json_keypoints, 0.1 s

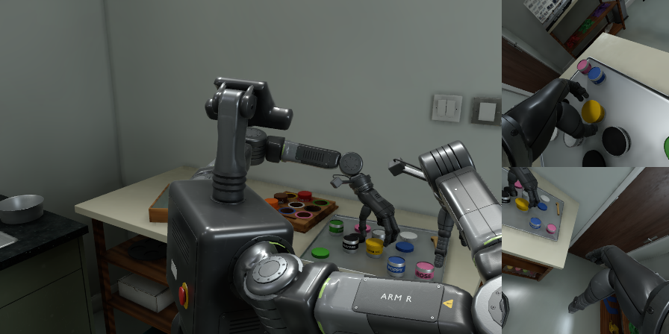R 416 -187 230, 0 0 -100, 94 34 0, 96, tips 15 -12 123, 21 106 124, 4 106 125, -13 107 122, -28 104 102. L 533 206 61, -1 0 -100, -42 91 0, 58, tips 15 -10 124, 24 -84 126, 7 -84 125, -10 -40 66, -21 -39 60. Base. Camera -221 -781 646, 34 89 -29, 93 -36 -1
{"right": {"points": [416.3, -187.0, 350.3, 361.8, -206.7, 230.3, 470.8, -167.0, 230.4], "thumb": [14.9, -12.1, 123.1], "index": [21.1, 105.7, 124.2], "middle": [3.9, 106.3, 125.3], "ring": [-12.5, 106.7, 121.6], "little": [-28.2, 104.4, 102.2]}, "left": {"points": [533.4, 206.1, 180.9, 516.1, 241.9, 61.1, 549.2, 170.8, 60.8], "thumb": [15.0, -10.2, 124.3], "index": [23.6, -83.6, 125.8], "middle": [6.6, -83.7, 124.9], "ring": [-10.1, -40.2, 65.9], "little": [-21.1, -39.4, 59.5]}, "base": [0.0, 0.0, 0.000]}

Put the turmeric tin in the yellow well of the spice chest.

{"right": {"points": [416.4, -186.8, 350.7, 361.9, -206.5, 230.7, 470.9, -166.8, 230.8]}, "left": {"points": [532.8, 206.2, 168.7, 516.3, 240.6, 48.8, 548.3, 172.1, 48.6], "thumb": [15.0, -13.2, 124.3], "index": [23.6, -81.6, 124.8], "middle": [6.6, -81.7, 124.9], "ring": [-10.2, -40.1, 65.5], "little": [-20.8, -39.4, 59.6]}, "base": [-0.2, 0.0, 0.000]}
